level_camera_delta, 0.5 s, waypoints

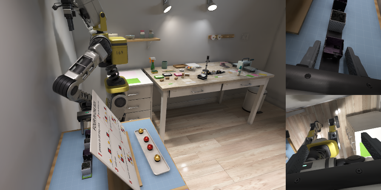R -510 62 1203, 0 100 0, -28 0 96, 110. L -307 566 684, 22 56 -80, -97 0 -26, 52. Base. Camera 1372, 0 44 90, 100 1 0

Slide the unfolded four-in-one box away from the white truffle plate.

R500500500 L500504501500500500482 B500500500
